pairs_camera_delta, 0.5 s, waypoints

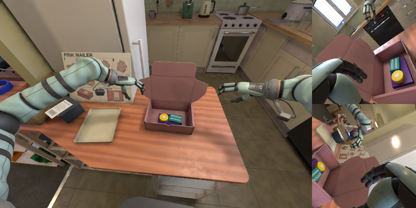R 282 -30 466, -26 27 93, -86 -51 -10, 53, tips 13 7 104, 18 72 105, 4 72 105. L -94 -42 534, 24 64 73, -91 42 -6, 52, tips 13 -7 104, 18 -72 105, 4 -72 105. Base. Head 9 38. Camera 1347, -2 -69 -73

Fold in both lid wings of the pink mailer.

R: position x=-20 y=-17 z=+20 rotation rx=+9.5 ry=-12.9 rz=-12.7 grip=+1 middle middle_x=+0 middle_y=+0 middle_z=+0 | L: position x=-9 y=-28 z=+7 rotation rx=+20.9 ry=+24.4 rz=+9.1 grip=-1 thumb thumb_x=+0 thumb_y=+0 thumb_z=+0 index index_x=-1 index_y=+0 index_z=+0 middle middle_x=+0 middle_y=+1 middle_z=+0 | base forward=+0 left=+0 turn_left=+0.0
